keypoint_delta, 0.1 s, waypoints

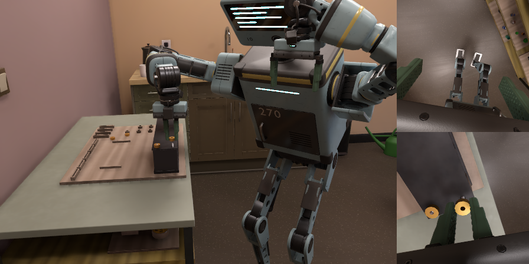R -104 398 1053, 0 100 0, 100 0 -9, 20. L 259 192 888, 0 100 0, -78 0 63, 110. Base. Camera 546, -1 34 94, 100 3 0

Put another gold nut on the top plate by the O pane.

R500510500520500499480500501 L500499500 B500500500
